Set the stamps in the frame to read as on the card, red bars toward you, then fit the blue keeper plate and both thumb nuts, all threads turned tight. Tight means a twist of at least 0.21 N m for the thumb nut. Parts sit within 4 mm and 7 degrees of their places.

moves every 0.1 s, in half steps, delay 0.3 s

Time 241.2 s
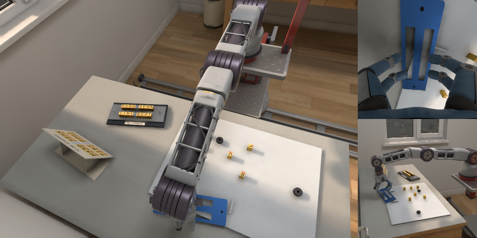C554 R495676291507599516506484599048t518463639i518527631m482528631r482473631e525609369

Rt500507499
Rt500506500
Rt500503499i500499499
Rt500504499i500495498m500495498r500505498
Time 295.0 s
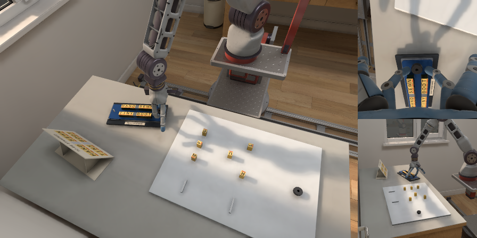C554 R471676387500600500499500400126t518400630i518603628m482525647r482476647e515539425

R486502512500378500500
R483502511500378498500
R483502507500378498500
R482500503500380500500
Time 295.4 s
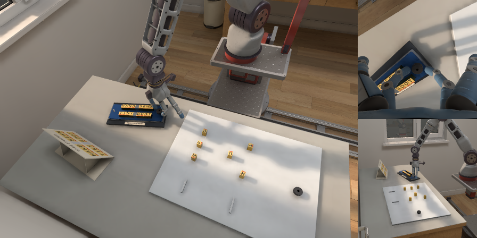C554 R469676391500600500577500436126t518400630i518603628m482525647r482476647e514538427

R484502500500396500500
R488502498500420500500
R491502497500454500500
R498500498
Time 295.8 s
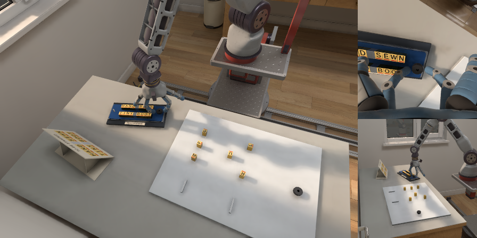C554 R466676392500600500599500517126t518400630i518603628m482525647r482476647e512539427

hold
hold
Rm500492500r500510500
Rm500491501r500509501
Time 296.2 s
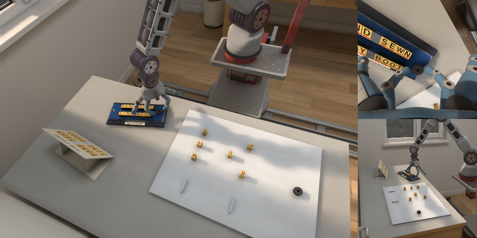C554 R464676392500600500590500544126t518400630i518603628m482525647r482476647e511540427

Rm500491500r500509500
Rm500490500r500511499
Rm500489499r500512498
hold
hold
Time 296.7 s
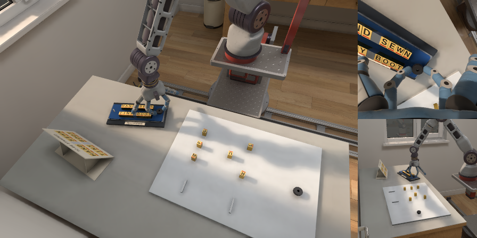C554 R464676392500600500590500544126t518400630i518603628m482521648r482480648e511540427

Rm500489497
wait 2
R504504501500530500500
R510504502500562500500
R514504502500592500500
R518504499502612502500
R520502497502622500500
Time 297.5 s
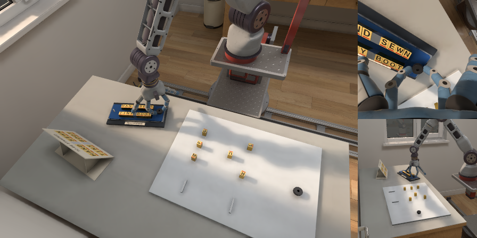C554 R465676392500600500595500531126t518400630i518603628m482520649r482481649e512539427

R519502493500624500500
R516504487500624500500
R514504484502624500500
R511502482502624500500
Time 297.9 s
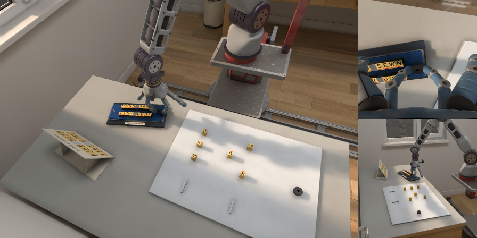C554 R468676392500600500589500454126t518400630i518603628m482520649r482481649e513538427

R507502481500624500500
R501502480500624500500
R497502478500622500500
R493502481500622500500
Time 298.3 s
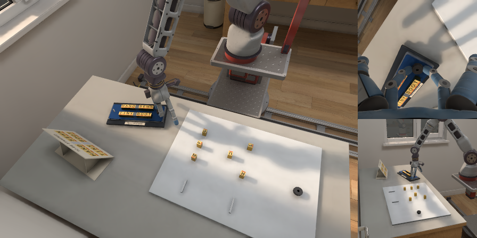C554 R470676389500600500531500405126t518400630i518603628m482519649r482481649e514538425

R489502483500614500500
R492502489500574500500
hold
hold
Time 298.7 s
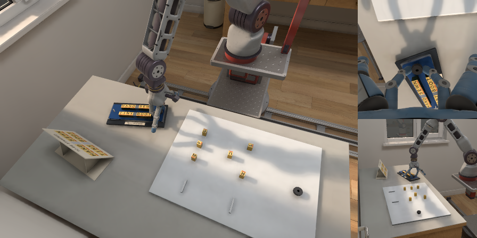C554 R470676385500600500445500416126t518400630i518603628m482518649r482480650e514540423

R500502500500500500500
hold
hold
R493502495498548500500
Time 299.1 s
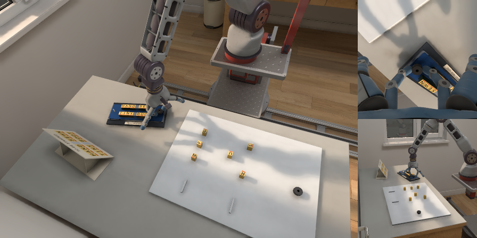C554 R469676384501600500421501438126t518400630i518603628m482518649r482480650e513540423

R485502492500598502500
R481502495500620502500
R480502499500622502500
R480502503500624500500
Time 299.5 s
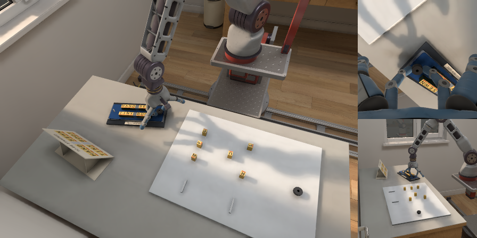C554 R469676383500600500414500449126t518400630i518603628m482518649r482480650e513541423

R481502507500624500500
R483500511500622502500
R488500514500622502500
R491502518500622502500
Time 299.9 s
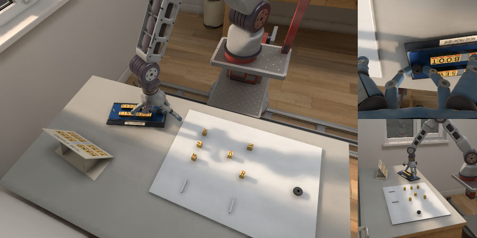C554 R465676383500600500406500533126t518400630i518603628m482518649r482481650e511542422

R495502519500624502500
R499500518500624502500
R503500518500620502500
R506502515500602502500
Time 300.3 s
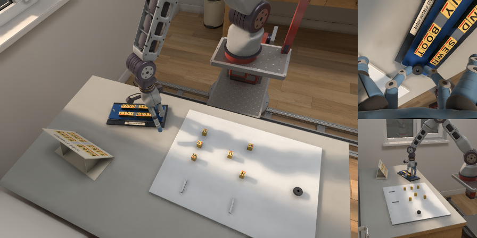C554 R462676386500600500466500594126t518400630i518603628m482519649r482481649e510542424

R506502511502580500500
R503502506502546500500
hold
hold
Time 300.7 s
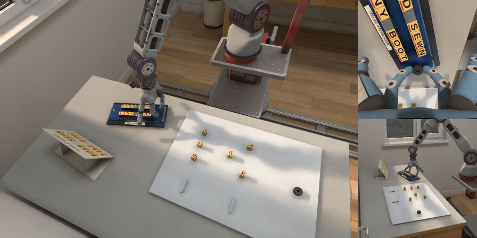C554 R462676390499600500547501588126t518400630i518603628m482519649r482482649e510541426

hold
Rm500506500r500494500
Rm500509500r500491500
Rm500511500r500489500
R500500500m500505500r500495500
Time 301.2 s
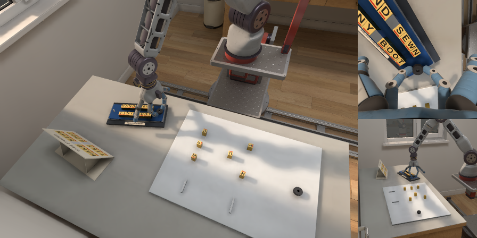C554 R463676391500600500564500577126t518400630i518603628m482519649r482482649e510541426

Rm500499499r500500499
Rm500496498r500503498
hold
Rm500498498r500501498
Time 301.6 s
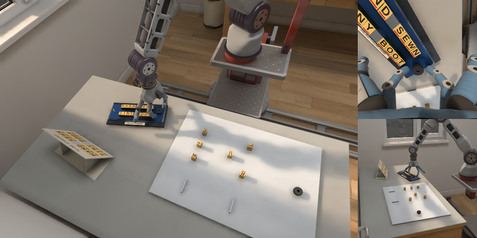C554 R462677390500600501564500577126t518400630i518603628m482529649r482473649e510541426

hold
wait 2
R497498496500474500500
R497498492498444500500
R496498488498414498500
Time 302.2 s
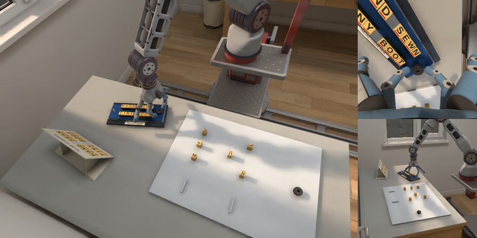C554 R462676391500600501564500577126t518400630i518603628m482524647r482476647e510541426

R496498484500396498500
R497500482500386500500
R501500482500384500500
R506498483500384500500
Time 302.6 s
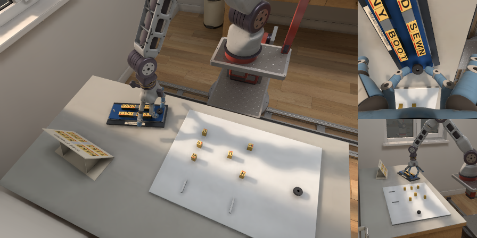C554 R462676389500600500523500597126t518400630i518603628m482524647r482476647e510541425

R510498484500384498500
R512500486500384498500
R514500488498384498500
R517500493498384498500
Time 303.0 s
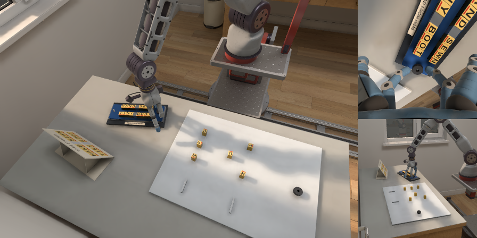C554 R462676385499600500443500582126t518400630i518603628m482524647r482476647e511542423

R518500497500384500500
R518500499500384500500
R519498503500384498500
R517500507500384498500
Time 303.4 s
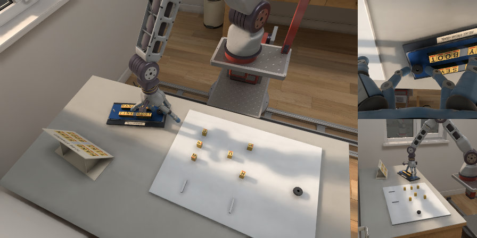C554 R465676383500600499403500523126t518400630i518603628m482524647r482476647e512541423

R516500510500384498500
R512500514500384498500
R509500517500384498500
R505500517500384500500
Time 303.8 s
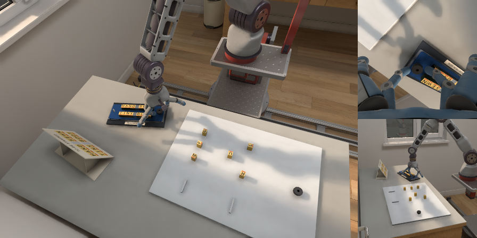C554 R469676384500600500418500443126t518400630i518603628m482524647r482476647e514540423

R503500518500384500500
R499500518500384498500
R493500517500384498500
R490502516500384498500
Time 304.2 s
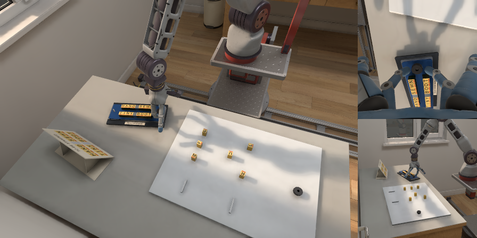C554 R471676387500600500488500401126t518400630i518603628m482524647r482475647e515539424

R488502514500384500500
R485502510500384500500
R483500509500388500500
R484502504500404498500
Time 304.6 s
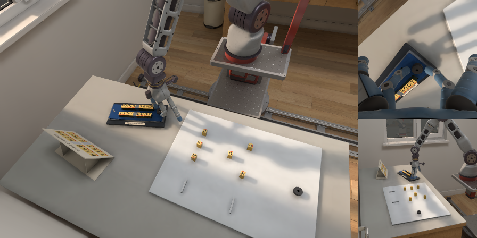C554 R469676391500600500574500432126t518400630i518603628m482524647r482476647e513538427

R488502502500426500500
R494502501500458500500
R498500500500484500500
hold
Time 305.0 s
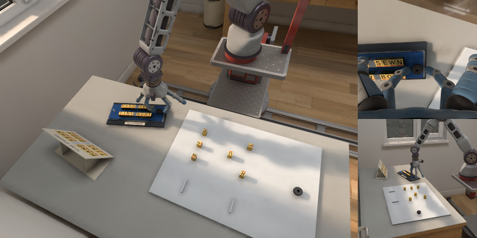C554 R466676392500600500600500500126t518400630i518603628m482524647r482475647e512539427

hold
Rm500490500r500510500
Rm500491501r500509501
Rm500491501r500509501
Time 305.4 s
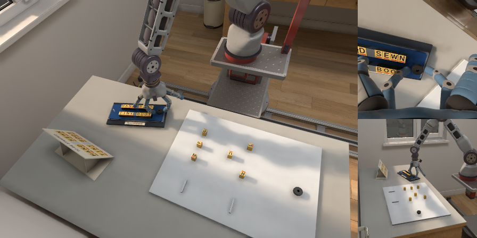C554 R466676392500600500599500513126t518400630i518603628m482524647r482476647e512539427

Rm500490500r500510500
Rm500489499r500511499
Rm500488498r500512498
Rm500488497
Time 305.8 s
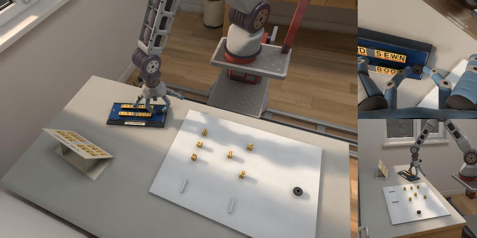C554 R466676392500600500599500513126t518400630i518603628m482519649r482481649e512539427

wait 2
R506504501500528500500
R510504500500558500500
R514504498502586500500
R517504493502604500500
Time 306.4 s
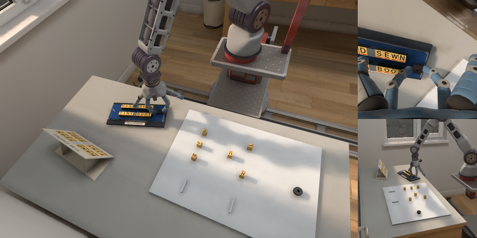C554 R466676392500600500600500506126t518400630i518603628m482519650r482481650e512539427

R517504489500614502500
R514504488500618502500
R512504484500618500500
R509504482500618500500
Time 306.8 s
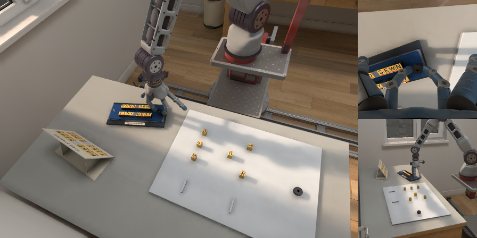C554 R469676391500600500580500440126t518400630i518603628m482518649r482481650e513538427

R505504481500618500500
R501504480500618500500
R495504481500618498500
R493504481500618500500
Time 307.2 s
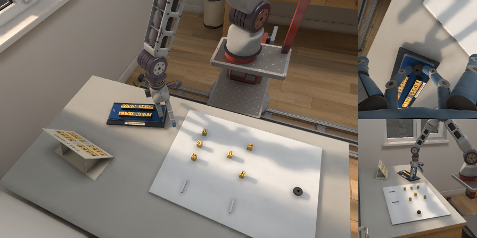C554 R471676388499600500519500402126t518400630i518603628m482518649r482481650e514538426

R489504483500618500500
R486504486500616500500
R482504491500616500500
R483504493500618500500
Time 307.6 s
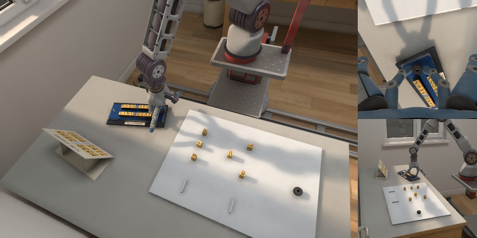C554 R470676385500600500439500421126t518400630i518603628m482518649r482481650e514539424

R481504497498618502500
R482504501500618502500
R483504505500618500500
R483504509500618500500
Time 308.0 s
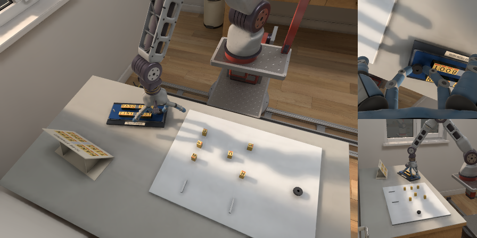C554 R467676383500600500400500492126t518400630i518603628m482518649r482481650e512541422

R486504512500618502500
R488504514500618502500
R493504517500618502500
R496504517500618502500
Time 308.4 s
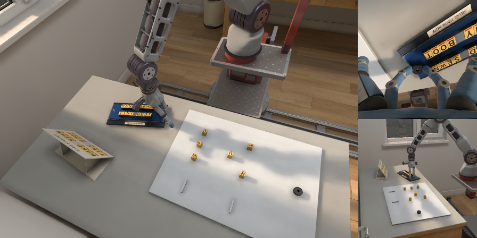C554 R463676384501600500428500569126t518400630i518603628m482518649r482481650e510542423

R501504518500618502500
R503504518500614502500
R504504516500598502500
R506504511502576502500
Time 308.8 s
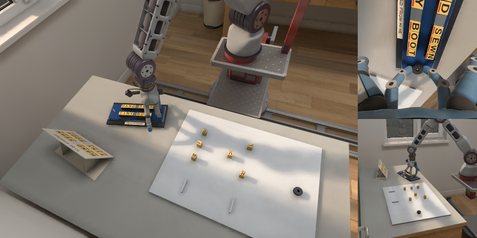C554 R462676388500600500503500600126t518400630i518603628m482519650r482481650e510542425

R505504505502544500500
R502504502500516500500
hold
hold
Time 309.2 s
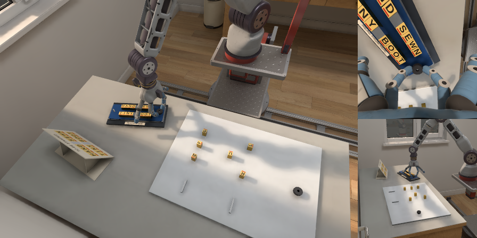C554 R463676391500600500562500579126t518400630i518603628m482519649r482481650e510541426

Rm500505500r500495500
Rm500508500r500492500
Rm500510500r500490500
Rm500506500r500494500
Rm500500499r500500499
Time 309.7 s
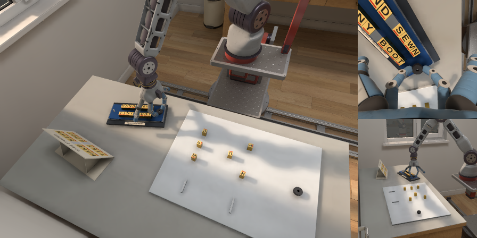C554 R463676391500600500564500577126t518400630i518603628m482519649r482481650e510541427

Rm500497498r500503498
Rr500503498
Rm500499498r500501498
hold
hold
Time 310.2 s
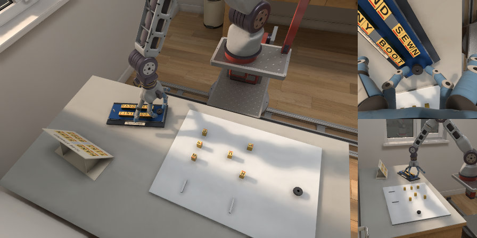C554 R463677391500600500564500577126t518400630i518603628m482524647r482476647e510541426

hold
R495498497500472500500
R493498491500442500500
R492498487500414500500
R495498483500394500500
R499500482500384498500
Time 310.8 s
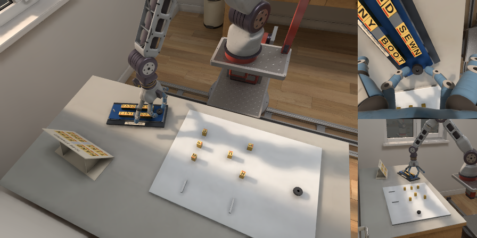C554 R462676390500600500548500588126t518400630i518603628m482524647r482475647e510541426

R501500482500382498500
R506500483500382500500
R510498484498382500500
R514498486498382498500
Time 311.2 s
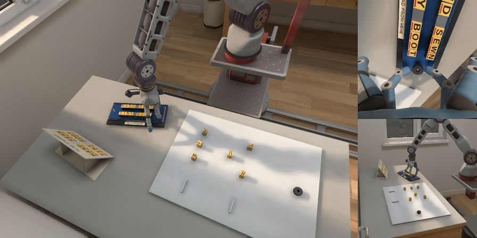C554 R462676387500600500480500598126t518400630i518603628m482524647r482475647e510542425

R515500490500382498500
R517500493500382500500
R518500497500382500500
R518500501500382498500
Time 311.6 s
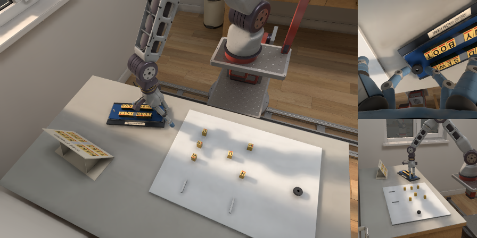C554 R464676383500600500408500540126t518400630i518603628m482524647r482475647e511542423

R519500503500384498500
R517500507500384498500
R516500512500382498500
R510500515500382498500
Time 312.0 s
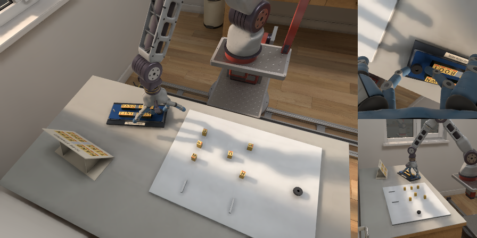C554 R467676383500600500406500467126t518400630i518603628m482524647r482475647e513541423

R509500517500382498500
R505502517500382500500
R501502520500382500500
R497500519500382498500
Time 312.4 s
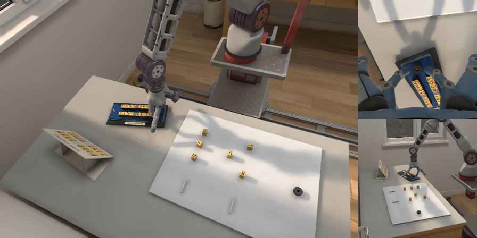C554 R470676386500600500463500407126t518400630i518603628m482524647r482475647e514539424

R493500517500386498500
R492502513500402500500
R493504509500424500500
R497502505500458500500
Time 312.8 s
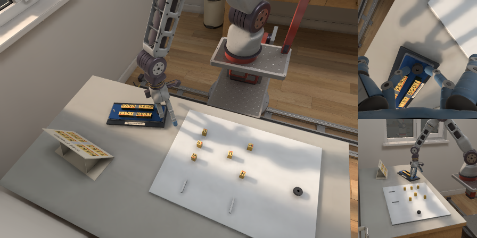C554 R470676390500600500554500416126t518400630i518603628m482524647r482475647e514538426

R498500502500484500500
hold
hold
Rm500490500r500508500
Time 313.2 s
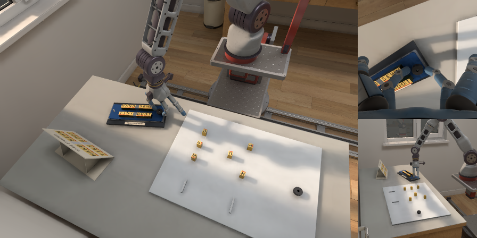C554 R469677391500600500580500440126t518400630i518603628m482524647r482475647e513539426

Rm500491501r500509500
Rm500491500r500510500
Rm500490499r500510499
Rm500489498r500511499
Rm500489498r500512498
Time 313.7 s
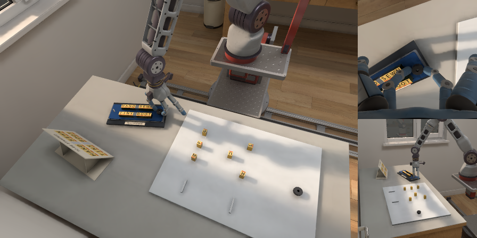C554 R469677391500600500580500440126t518400630i518603628m482519648r482480648e513539426

hold
Rm500489497
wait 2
R503502495500528500500
R507502493500560500500
R508504487500588500500
R508504485500608500500
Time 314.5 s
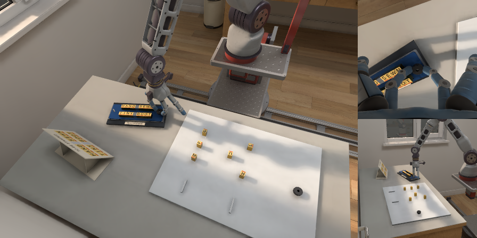C554 R469676391500600500579500439126t518400630i518603628m482519649r482481649e513538426

R503502481500618500500
R501502480500620500500
R497504480500620500500
R493504481500620500500
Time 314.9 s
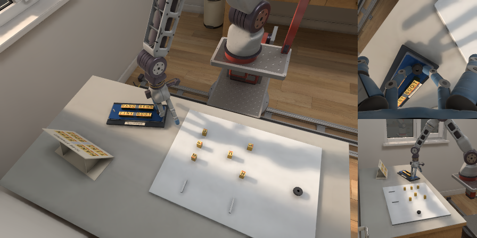C554 R471676389500600500535500406126t518400630i518603628m482518649r482481649e514539425

R489502483500620500500
R486502486500620500500
R482504489500618500500
R481504493500618500500
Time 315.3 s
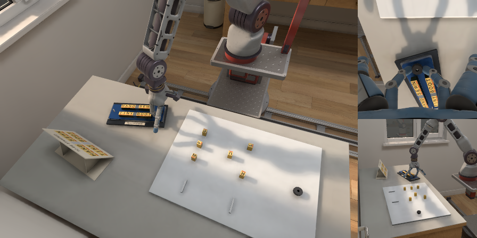C554 R470676385500600500452500412126t518400630i518603628m482518649r482481649e514540423

R479502497500620502500
R480502501500616502500
R484502502500600502500
R488502504498576502500
